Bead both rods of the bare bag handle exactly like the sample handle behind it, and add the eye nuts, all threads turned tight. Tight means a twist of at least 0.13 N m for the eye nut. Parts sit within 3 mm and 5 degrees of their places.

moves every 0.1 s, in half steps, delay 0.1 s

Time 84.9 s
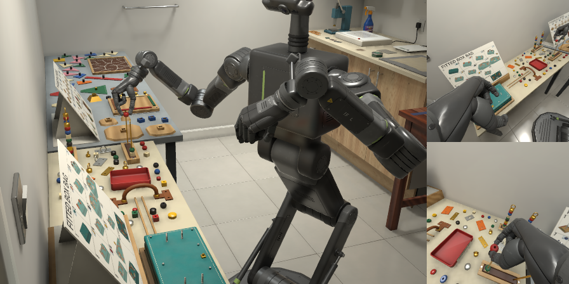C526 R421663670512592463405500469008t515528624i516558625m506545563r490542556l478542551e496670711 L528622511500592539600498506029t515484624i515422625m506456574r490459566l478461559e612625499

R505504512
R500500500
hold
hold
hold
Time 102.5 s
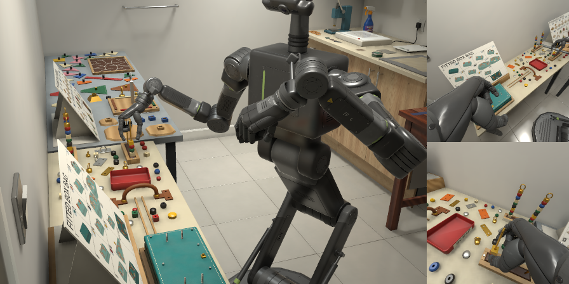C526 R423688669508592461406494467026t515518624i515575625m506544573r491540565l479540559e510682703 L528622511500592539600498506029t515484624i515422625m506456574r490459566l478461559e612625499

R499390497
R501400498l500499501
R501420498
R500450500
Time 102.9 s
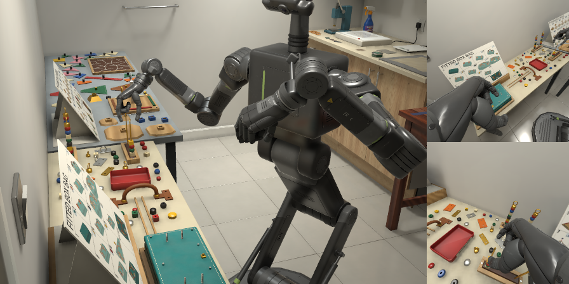C526 R423668668507592461406494467029t515516624i515577625m506543574r491540566l479539559e500676707 L527622511500592539600498506029t515484624i515422625m506456574r490459566l478461559e612625499

hold
R500494500
hold
hold
Re506494510
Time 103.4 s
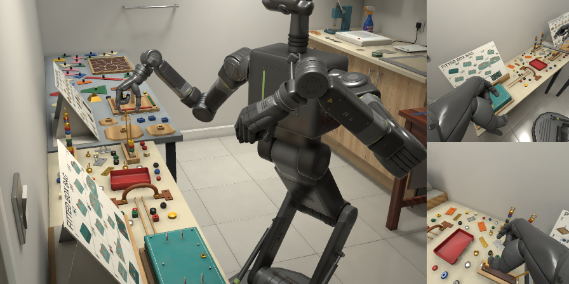C526 R423662669508592461406494467029t515516624i515577625m506543574r491540566l479539560e496673708 L527622511500592539600498506029t515484624i515422625m506456574r490459566l478461559e612625499

Re515478534
Re521464551
Re525456556
Re523454552
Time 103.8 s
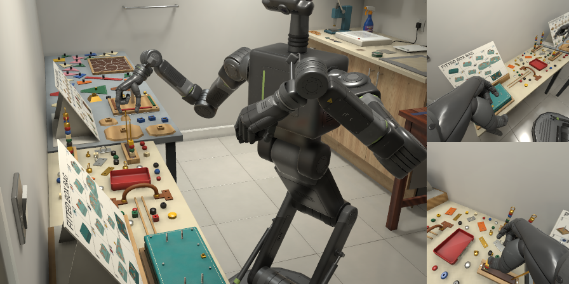C526 R423662669508592461406494467029t515516624i515577625m506543574r491540566l479539560e500667716 L527622511500592539600498506029t515484624i515422625m506456574r490459566l478461559e612625499

Re522452550
Re519450548
Re518446545
Re517442542
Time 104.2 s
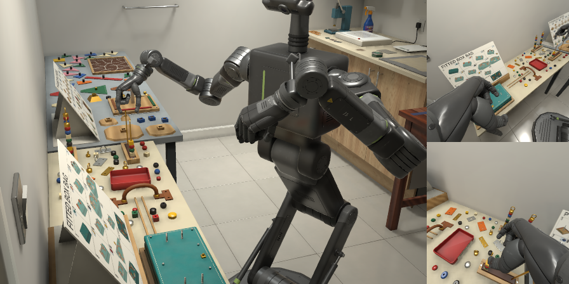C526 R423662669508592461406494467029t515516624i515577625m506543574r491540566l479539560e503657726 L528622511500592539600498506029t515484624i515422625m506456574r490459566l478461559e612625499

Re514444536
hold
hold
hold
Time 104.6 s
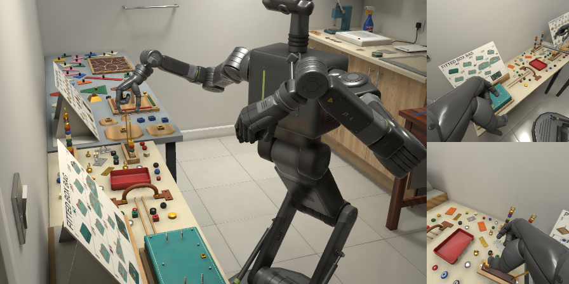C526 R423662669508592461406494467029t515516624i515577625m506543574r491540566l479539560e505650731 L528622512500592539600498506029t515484624i515422625m506456574r490459566l478461559e612625499

Re499510495
Re496528484
Re491544472
Re488550465
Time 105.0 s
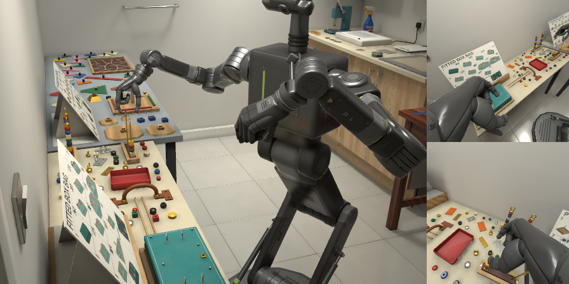C526 R423662669507592461406494467029t515516624i515577625m506543574r491540566l479539560e505652729 L528622511500592539600498506029t515484624i515422625m506456574r490459566l478461559e612625499

Re486548464
Re485546461
Re484544460
R504498493502500501500e485538461
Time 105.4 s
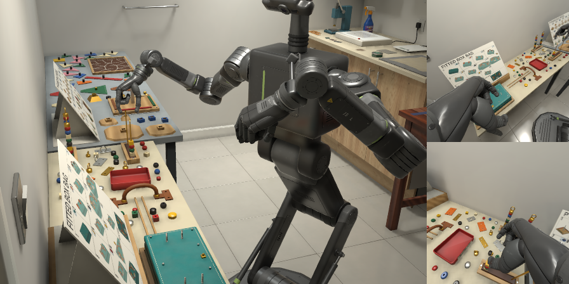C526 R423662669507592461406494467029t515516624i515577625m506543574r491540566l479539560e501664720 L527622511500592539600498506029t515484624i515422625m506456574r490459566l478461559e612625499

R513498473504500500500e489524475
R524498447506500501500
R538498414511502502500
R550496386514504504500
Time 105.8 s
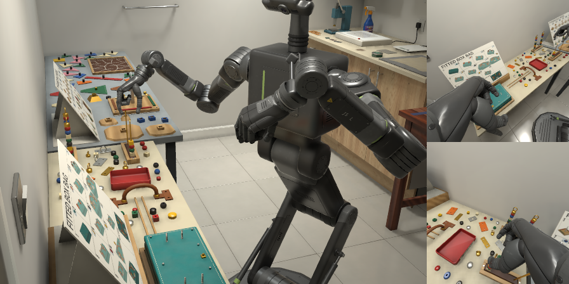C526 R425662664507592463406494467029t515516624i515577625m506543574r491540566l479539560e500667717 L527622511500592539600498506029t515484624i515422625m506456574r490459566l478461559e612625499

R559496370517504503500
R560502368515504502500
R555510377515502502500
R551516388513502501500
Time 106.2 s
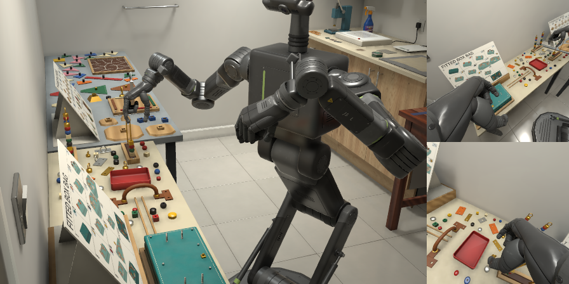C526 R437662638504596474405496469029t515516624i515577625m506543574r491540566l479539560e487659716 L528622511500592539600498506029t515484624i515422625m506456574r490459566l478461559e612625499

R544522403512504500500
R540530415509504501500e422462451
R535534423509504501500e437502429
R537544415511502502500e452546399
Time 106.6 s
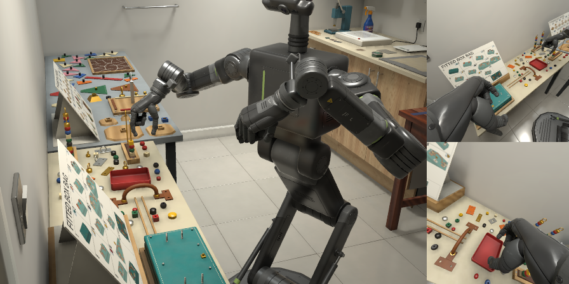C526 R445666622503598481404497471029t515516624i515577625m506543574r491540566l479539560e474651711 L527622511500592539600498506029t515484624i515422625m506456574r490459566l478461559e612625499

R543560405513502501500
R547578398515502502500
R548592401517502503500
R545598406517504503500
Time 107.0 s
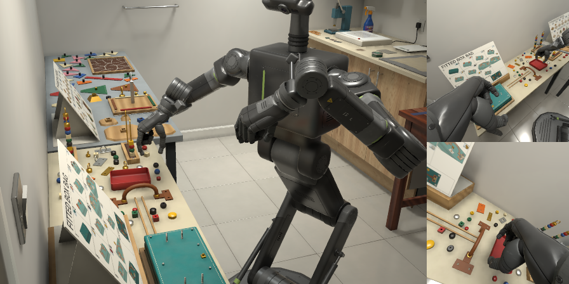C526 R452678604501599490404499473029t515516624i515577625m506543574r491540566l479539560e468663688 L527622511500592539600498506029t515484624i515422625m506456574r490459566l478461559e612625499

R544600412515504502500
R536586426512502503500
R527568444511502502500
R517542466506502501500
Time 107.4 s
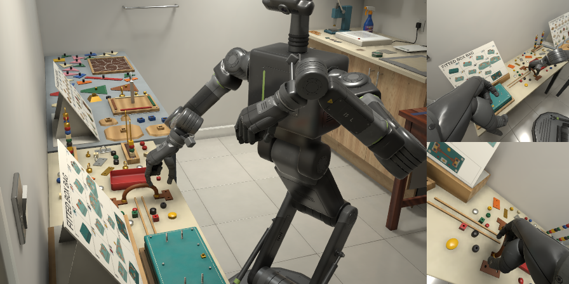C526 R461699585499600501403500475029t515516624i515577625m506543574r491540566l479539560e474676664 L528622511500592539600498506029t515484624i515422625m506456574r490459566l478461559e612625499

R509518484
hold
hold
hold
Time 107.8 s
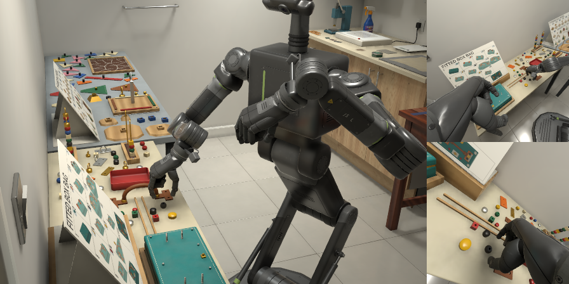C526 R463703582499600503403500476029t515516624i515577625m506543574r491540566l479539560e475677661 L528622511500592539600498506029t515484624i515422625m506456574r490459566l478461559e612625499

hold
hold
R500500504
R499500506
hold
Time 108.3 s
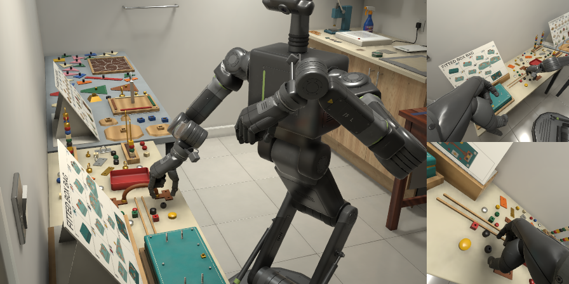C526 R463703582499600503403500476029t515516624i515577625m506543574r491540566l479539560e475677662 L528622511500592539600498506029t515484624i515422625m506456574r490459566l478461559e613625499

hold
hold
Re482486499
R502498501e458464501
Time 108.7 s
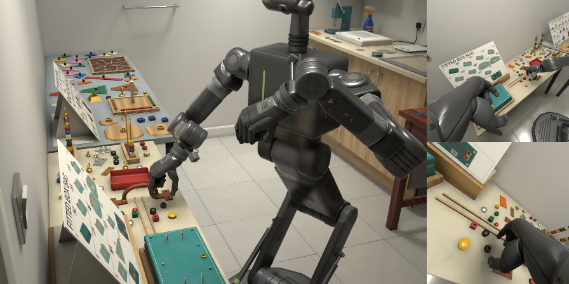C526 R462703583499600503403500476029t515516624i515577625m506543574r491540566l479539560e475677662 L528622511500592539600498506029t515484624i515422625m506456574r490459566l478461559e613625499

Re443444499
Re443438499
Re445436496
Re449434492
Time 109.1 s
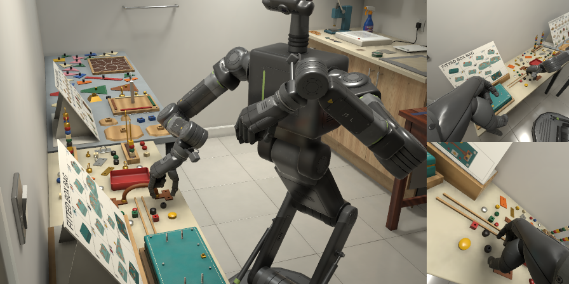C526 R463703582499600503403500476029t515516624i515577625m506543574r491540566l479539560e463665662 L527622511500592539600498506029t515484624i515422625m506456574r490459566l478461559e612625499

Re453432489
Re459432488
Re463432483
Re467432481
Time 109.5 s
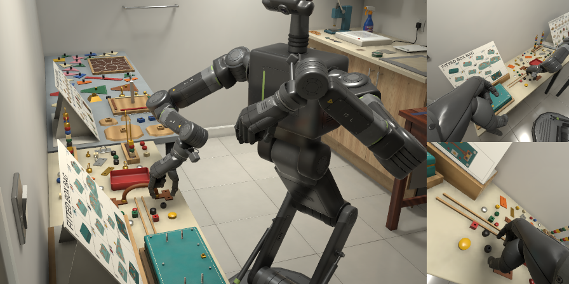C526 R463703582499600503403500476029t515516624i515577625m506543574r491540566l479539560e456655660 L527622511500592539600498506029t515484624i515422625m506456574r490459566l478461559e612625499

Re469430478
Re473430475
Re477426473
Re482428471
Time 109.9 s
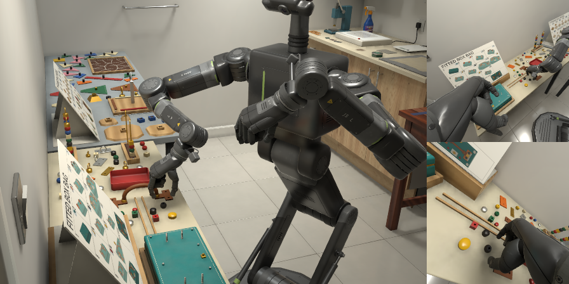C526 R463703582499600503403500476029t515516624i515577625m506543574r491540566l479539560e449638655 L527622511500592539600498506029t515484624i515422625m506456574r490459566l478461559e612625499

Re486434471
R501498503
hold
hold
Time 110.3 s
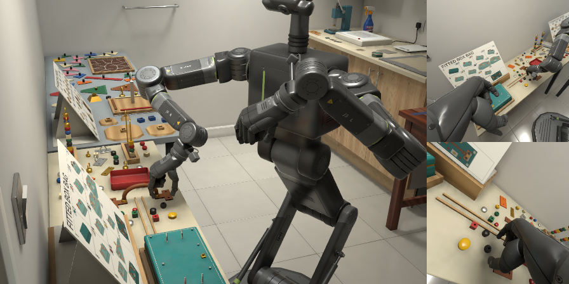C526 R463703582499600503403500476029t515516624i515577625m506543574r491540566l479539560e448630651 L527622511500592539600498506029t515484624i515422625m506456574r490459566l478461559e612625499

hold
R502508501t500505500i500495500
R502522501
R502532501t500505500i500495500
R500534500t500504500i500494500e503512490
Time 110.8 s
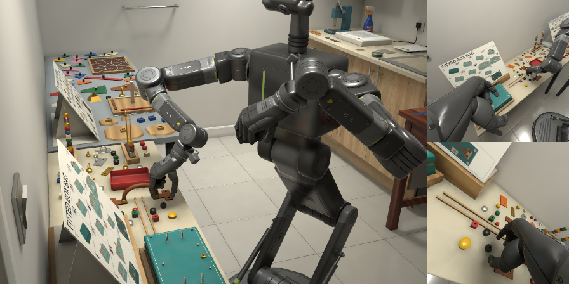C526 R463705582499600503403500476024t515519624i515574626m506543574r491540566l479539560e448631651 L527622511500592539600498506029t515484624i515422625m506456574r490459566l478461559e612625499

R502528501t500504500i500494500
R502520501t500504500i500494500
R502510501t500504500i500494500
R500506500t500505500i500494500
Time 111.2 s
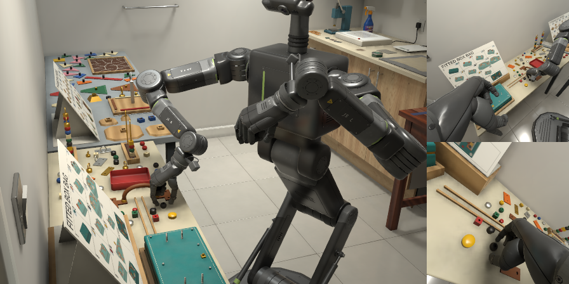C526 R463711582499600503403500476015t515525624i515567626m506543574r491540566l479539560e449634649 L527622511500592539600498506029t515484624i515422625m506456574r490459566l478461559e612625499

Rt500505500i501494500
R501502503t500505500i501494500
R501498503t500505500i501494500
Rt500505499i500494498l500500499
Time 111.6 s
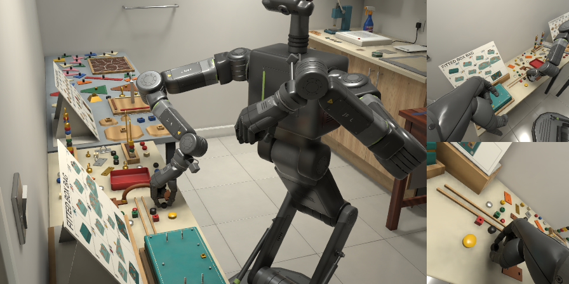C526 R463712582499600503403500476008t515529625i516561626m506543574r491540566l479539560e449634649 L527622511500592539600498506029t515484624i515422625m506456574r490459566l478461559e612625499

R501496503t501510497i502490496m500500497r500500498l501501498
R501492503t501515495i502486494r500500497l501500497
R500474504m500500497l501501497
R499454506t501516495i502485495m500500497r500500497
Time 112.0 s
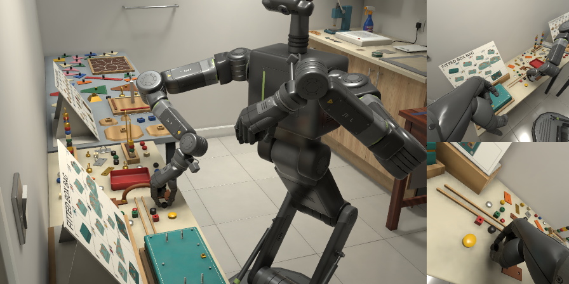C526 R463711582499600503403500476007t515530624i516559625m506544572r491540564l479539558e449634649 L527622511500592539600498506029t515484624i515422625m506456574r490459566l478461559e612625499

R495436513m500500497r500500497l500500498
R492424521t501515496m500500497l500500498e490456529
R486410531500498500500m500500497r500500497l500500498e490448545
R483394541e491438560
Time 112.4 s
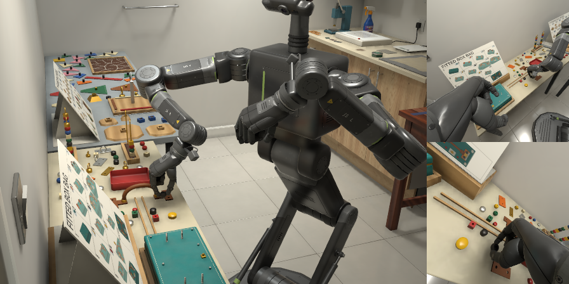C526 R462698585499600503403500476006t515530624i516559626m506544568r491540561l479540555e447625656 L527622511500592539600498506029t515484624i515422625m506456574r490459566l478461559e613625499

R478384554m500500497r499500497l500501498e495438580
R472380565502498501500e503438592
R466386580502496501500m500500497r500501498l500501498e513446618
R460400593e529458634 Le500502500
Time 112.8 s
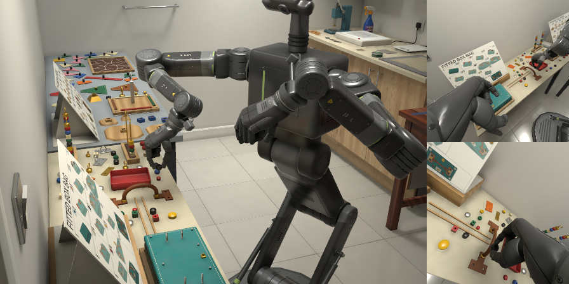C526 R457678594499600503403500475006t515530624i516559626m507544566r490540558l479540553e446616668 L527622511500592539600498506029t515484624i515422625m506456574r490459566l478461559e613625499

R454420607501498498500
R449438616501498498500m500501499r499501499l500501499
R446460626500496500500
R444478629
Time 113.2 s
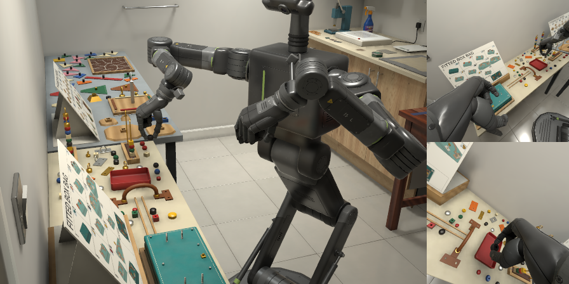C526 R449662614499600503404500473007t515530624i516559626m507544564r490541557l478541551e454611696 L527622511500592539600498506029t515484624i515422625m506456574r490459566l478461559e612625499

R445492632500498500500r500502499
R443500631500498500500e621534611
R443506631502496501500
R442510628
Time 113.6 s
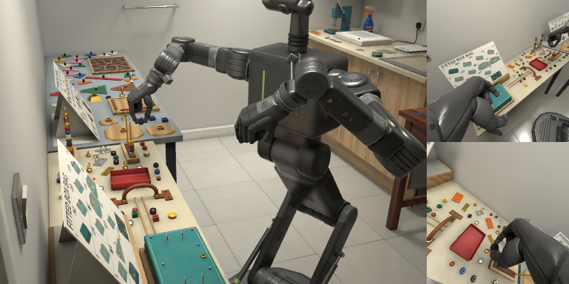C526 R436660643499600503404500470007t515530624i516559626m507545563r490543556l478542551e481618728 L527622511500592539600498506029t515484624i515422625m506456574r490459566l478461559e612625499

R445514623502498501500
R449518616e579518536
R460516593500498500500
R472512565
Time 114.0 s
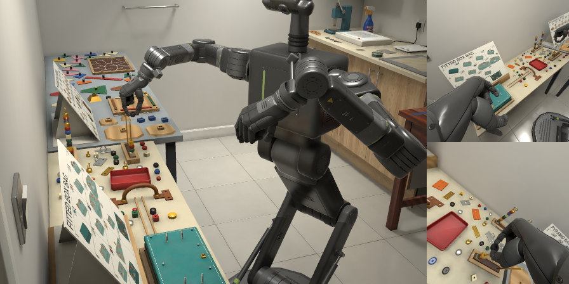C526 R426662664499600503405500469007t515530624i516559626m507545563r490543556l478542551e495620735 L528622511500592539600498506029t515484624i515422625m506456574r490459566l478461559e612625499

R485506530502498501500
R494502510
hold
hold
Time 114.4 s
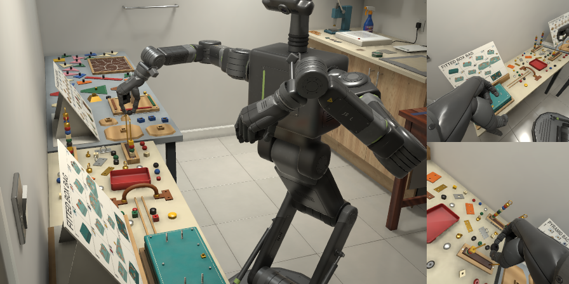C526 R423664673499600503405500468007t515530624i516559626m507545563r490543556l478542551e500621737 L527622512500592539600498506029t515484624i515422625m506456574r490459566l478461559e612625499

hold
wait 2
R501498494
R502498492
R501498494
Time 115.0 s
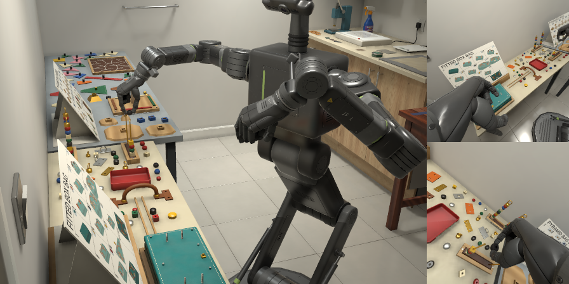C526 R423664673499600504405500468007t515530624i516559626m507545563r490543556l478542551e499621737 L527622511500592539600498506029t515484624i515422625m506456574r490459566l478461559e612625499

hold
hold
R502500492
R502502485
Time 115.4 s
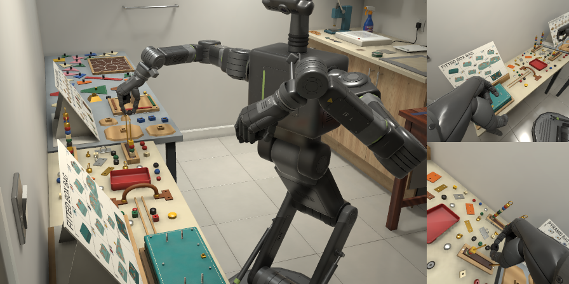C526 R423664672499600504405500468007t515530624i516559626m507545563r490543556l478542551e499621737 L527622511500592539600498506029t515484624i515422625m506456574r490459566l478461559e612625499

R503504479
R503506479
R503506483
R502506489
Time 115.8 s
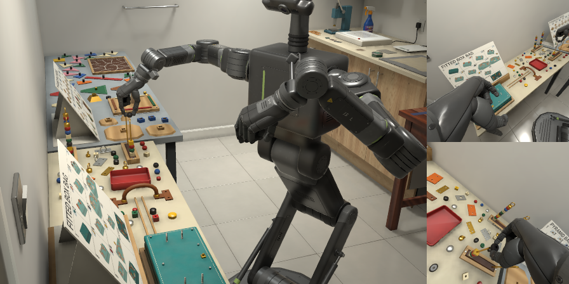C526 R423666668499600504405500468007t515530624i516559626m507545563r490543556l478542551e497621736 L527622511500592539600498506029t515484624i515422625m506456574r490459566l478461559e612625499

R501508494
R500512496
R501514498
R501516498
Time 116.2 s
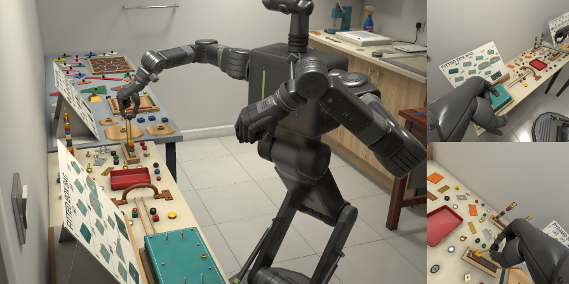C526 R423668668499600504405500468007t515530624i516559626m507545563r490543556l478542551e496620735 L527622511500592539600498506029t515484624i515422625m506456574r490459566l478461559e612625499

R501520498497500501500
R500526500492500498500e510510503
R498528503481500493500
R497526505468500488500
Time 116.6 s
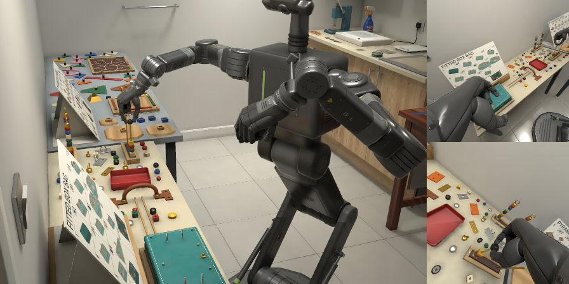C526 R423672668500600500405500468007t515530624i516559626m507545563r490543556l478542551e497621736 L527622511500592539600498506029t515484624i515422625m506456574r490459566l478461559e612625499

R498530508458500485500
R498534508453500485500
R499542506460500489500e523526504
R498550503470502492500t503515495
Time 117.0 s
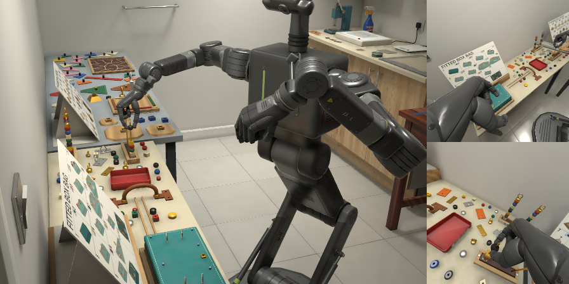C526 R423680669510595470405500468007t515530624i516559626m507545563r490543556l478542551e503625738 L528622512500592539600498506029t515484624i515422625m506456574r490459566l478461559e612625499

R500552500484500495500
R501546498
R502528497
hold
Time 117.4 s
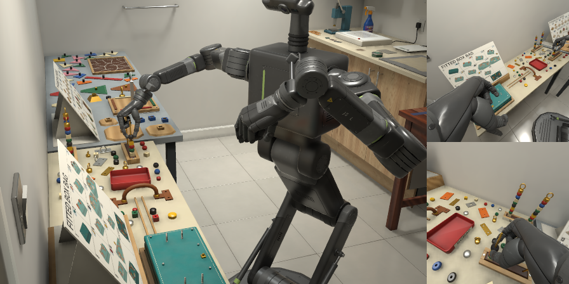C526 R423689668512592463405500468007t516530624i516559626m507545563r490543556l478542551e503627737 L527622512500592539600498506029t515484624i515422625m506456574r490459566l478461559e613625499

R501500498
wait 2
Rt500507498i501493498
R500500496t500499500i500499500
Ri500501500
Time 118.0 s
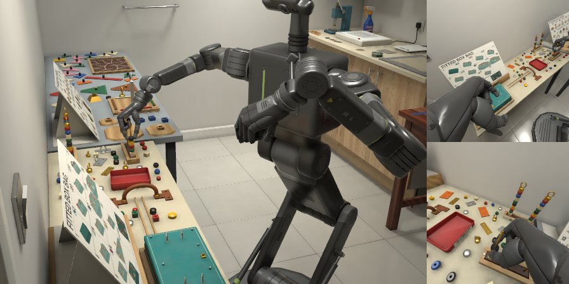C526 R423689669512592463405500468007t516530624i516560626m507545563r490543556l478542551e503627737 L527622512500592539600498506029t515484624i515422625m506456574r490459566l478461559e612625499

R501502498t501499500i500502500
Rt501499500i500502500
Rt500498500i499503500
R499484497t500492500i500510499m500498503r500499504l500499503
